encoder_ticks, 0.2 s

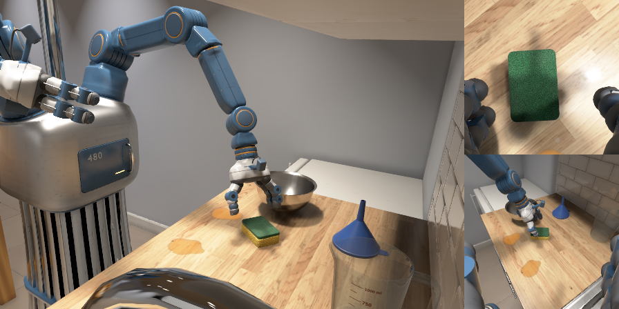R joints 33 22 -7 118 68 66 -57, 442 -258 1281, 52 79 -32, 83 -56 -3, 115, tips 0 -72 116, 15 70 117, -15 70 117. L joints -11 73 -20 76 55 16 8, 633 74 999, 37 -27 -89, -58 -81 0, 92, tips 0 58 116, 15 -57 118, -15 -57 118. Torso joints 422. Camera 939 -617 1366, -46 84 -30, 87 49 4
2421,2298,1966,3392,2820,2799,1401,115,0,-72,116,15,70,117,-15,70,117,1927,2882,1819,2915,2671,2232,2134,92,0,58,116,15,-57,118,-15,-57,118,422

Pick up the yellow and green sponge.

2421,2298,1966,3392,2820,2799,1401,115,0,-72,116,15,70,117,-15,70,117,1926,2910,1813,2885,2673,2234,2150,92,0,58,116,15,-57,118,-15,-57,118,422
